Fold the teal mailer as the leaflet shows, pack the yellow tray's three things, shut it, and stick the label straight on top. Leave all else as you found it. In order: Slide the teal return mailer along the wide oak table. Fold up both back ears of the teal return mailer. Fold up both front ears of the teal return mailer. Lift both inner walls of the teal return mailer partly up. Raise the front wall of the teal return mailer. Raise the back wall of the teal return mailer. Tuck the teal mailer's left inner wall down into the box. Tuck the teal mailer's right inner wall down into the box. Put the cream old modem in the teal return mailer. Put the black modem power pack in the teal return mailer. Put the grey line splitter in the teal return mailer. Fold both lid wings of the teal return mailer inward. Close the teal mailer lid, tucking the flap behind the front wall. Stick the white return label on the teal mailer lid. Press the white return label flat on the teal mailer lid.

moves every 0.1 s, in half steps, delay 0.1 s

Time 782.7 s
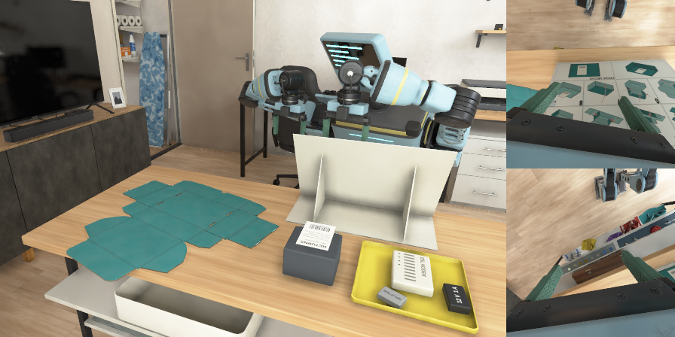C522 R538604590500600501580501441110e501574652 L572588510499600500580501440110e644555494

hold
E507501
E527504
E556509
E588514
E617519
E640523
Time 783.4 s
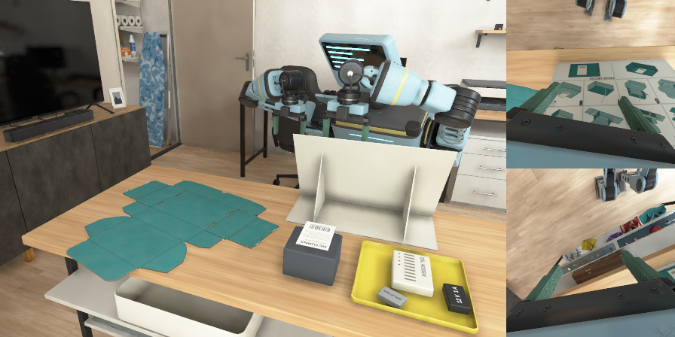C522 R538604590500600501581501441110e501574652 L572588510499600500580501441110e644555494

E655526
E661526
E658526
E646524
E626521
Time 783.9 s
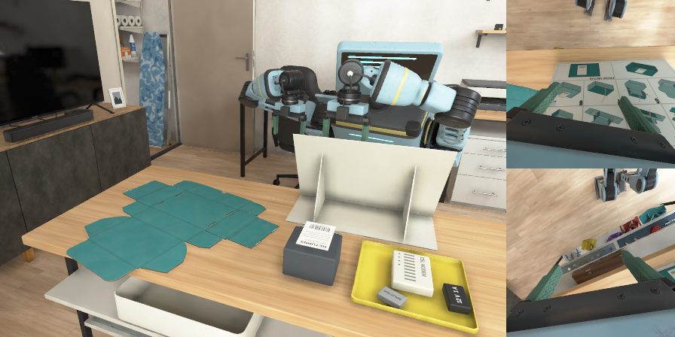C522 R538604590500600501581501441110e501574652 L572588510499600500580501441110e644555494

E599516
E566510
hold
hold
hold
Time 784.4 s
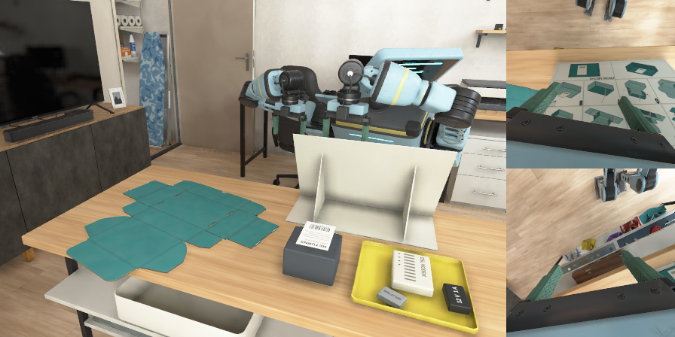C522 R538604590500600501581501441110e501574652 L572588510499600500580501441110e644555494

hold
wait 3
E494500
E476500
E449500
E417500
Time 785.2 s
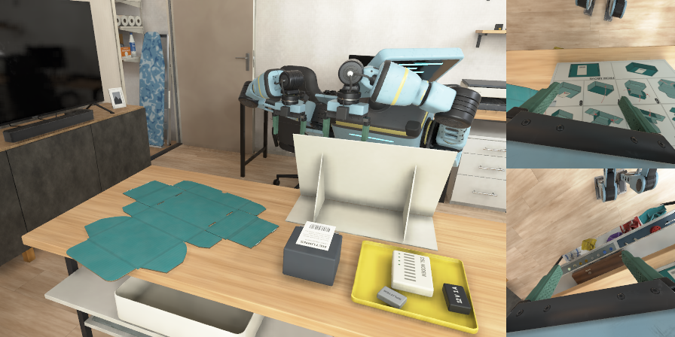C522 R538604590500600501581501441110e501574652 L572588510499600500580501441110e644555494

E388500
E363500
E347500
E338500
E338500
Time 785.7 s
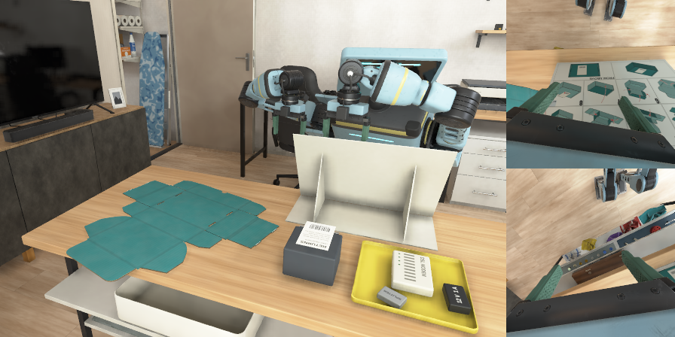C522 R538604590500600501581501441110e501574652 L572588510499600500580501441110e644555494

E347500
E364500
E389500
E419500
E452500
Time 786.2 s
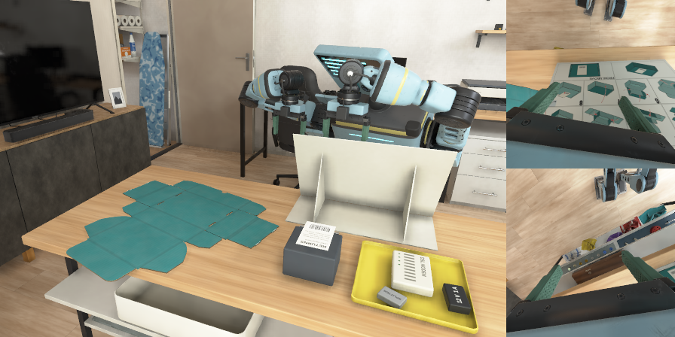C522 R538604590500600501581501441110e501574652 L572588510499600500580501441110e644555494

hold
hold
hold
hold
hold
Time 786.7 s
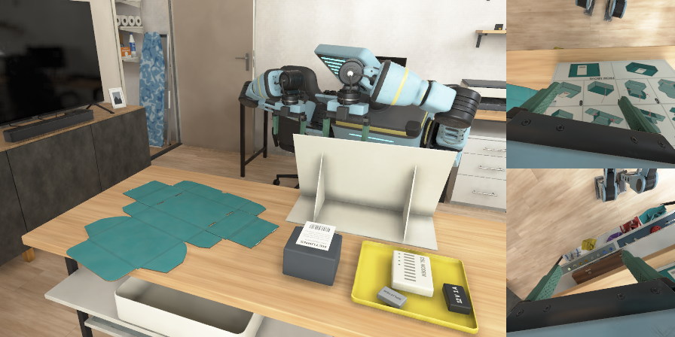C522 R538604590500600501581501441110e501574652 L572588510499600500580501441110e644555494

hold
L500498500
R500490500e495506490 L500490500e492514493
R501474503e490506480 L501472503e482520490
R502458501e491494478 L502458501e479512493
R500450500e493484477 L500448500e478500501
R500444500e496482475 L500444500e481486506
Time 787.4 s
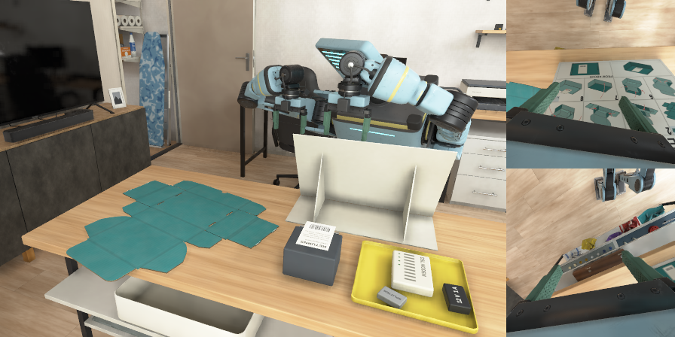C522 R539596590500600500581500441110e499573648 L572579511499600500580501441110e640556493

R500448500e497480478 L500450500e490470509
R500456500e499474485 L500458500e499462508
R500464500e501468496 L500464500e502462505
R499474497e502468505 L498476499e503468503
hold
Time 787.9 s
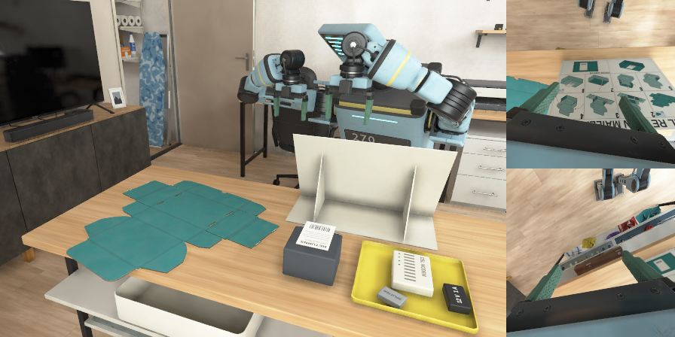C522 R538585590500600501581500441110e499566645 L572568511499600500580501441110e639548495

L499502497
hold
hold
hold
hold
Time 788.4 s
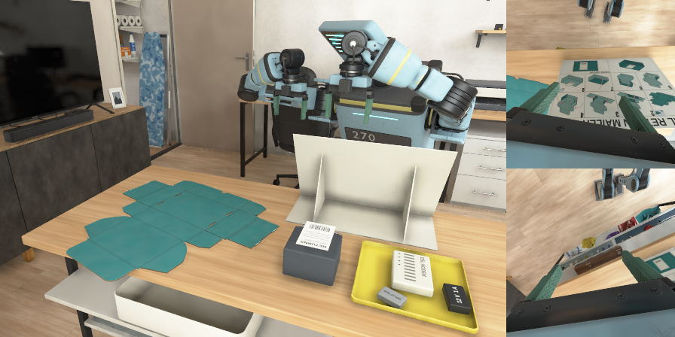C522 R538585590500600501581500441110e499566645 L572569510499600500581501441110e639548495

B500499500
B500497501
B501495502
B501493502
B501491502
B501489503
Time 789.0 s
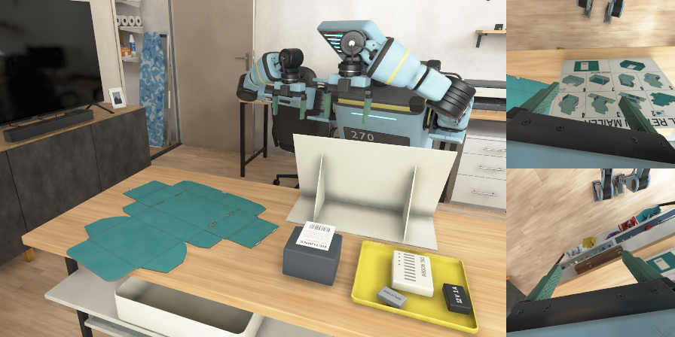C522 R536585590500600501581500441110e496566646 L570569511499600500581501441110e637547497

B501487504
B502485505
B502484505
B502482506
B502480506
